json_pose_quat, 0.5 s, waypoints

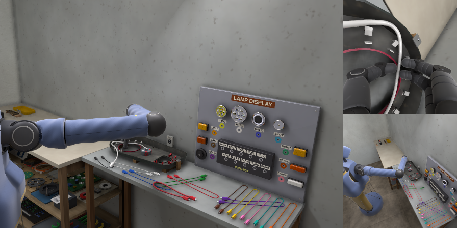R 745 -687 33, 58 13 -81, 82 -7 57, 7, tips 0 -18 160, 15 14 160, -15 9 160. Base. Camera -1272 -597 832, 94 -19 -28, -19 -98 4
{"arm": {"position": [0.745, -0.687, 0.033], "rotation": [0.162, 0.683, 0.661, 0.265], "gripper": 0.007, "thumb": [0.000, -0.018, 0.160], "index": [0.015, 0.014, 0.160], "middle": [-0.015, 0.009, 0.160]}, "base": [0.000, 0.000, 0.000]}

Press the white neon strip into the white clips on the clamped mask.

{"arm": {"position": [0.740, -0.690, 0.036], "rotation": [0.160, 0.685, 0.660, 0.266], "gripper": 0.000, "thumb": [0.000, -0.013, 0.157], "index": [0.015, 0.010, 0.159], "middle": [-0.015, 0.007, 0.159]}, "base": [0.000, 0.000, 0.001]}
